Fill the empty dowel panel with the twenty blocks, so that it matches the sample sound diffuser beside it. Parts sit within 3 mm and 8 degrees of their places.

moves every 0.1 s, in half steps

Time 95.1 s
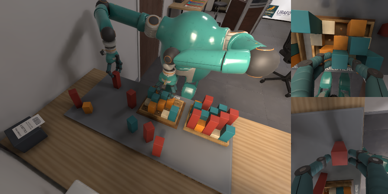C547 R452625420500600500545500589041t500471645i512529647m488529647e433557491 L527629380501600501409500542038t500528645i512473647m488473646e591554344

Rt500505500i500495500m500495500 L500472498t500508500i500492500m500492500
Rt500505500i500495500m500495500 L498462483t500508500i500492500m500492500
Rt500499500i500495500m500495500 L494460464
Rt500503499i500498499m500498499 L487464438500498500500
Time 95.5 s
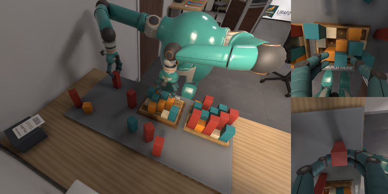C547 R452625420500600500545500589036t500472646i512525647m488525647e433557491 L526621375500600501409500542053t500536645i512466647m488466646e593551344

Rt500511497i500494498m500494498 L484468416500496500500
Rt500518494i500490497m500490497 L482474406500494500500i500499500
R500494500t500518494i500488497m500488497 L481478403e507500497
R500480500i500487496m500487496 L482482400500496500500
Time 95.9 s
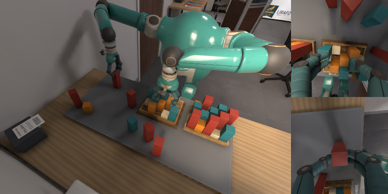C547 R452624420500600500546500589033t500475645i512525646m488525646e433557491 L522615354500600501408500539054t500536645i512465647m488465646e596551343

R500462498 L481484401498496502500
R506436491 L481490401498496500500
R516414483 L479492401498496500500
R532410468e494492456 L480494399498494500500
